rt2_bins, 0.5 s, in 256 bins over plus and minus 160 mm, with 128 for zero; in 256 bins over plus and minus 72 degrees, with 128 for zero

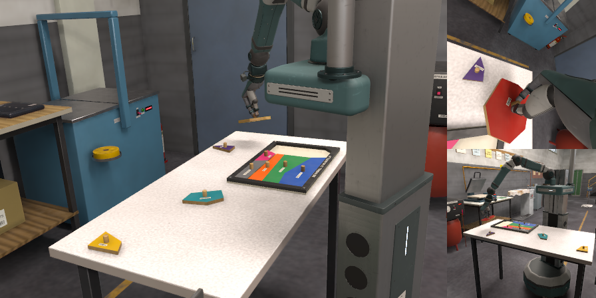R 603 -279 934, -30 -2 -95, 92 -25 -29, 2, tips 16 34 125, 16 57 126, 6 45 63. Base. Camera -569 985 1369, 70 -64 -32, -69 -72 -5

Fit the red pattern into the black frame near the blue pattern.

0 83 122 138 141 156 182 255 128 128 128 128 128 128 128 128 128 128 128 128
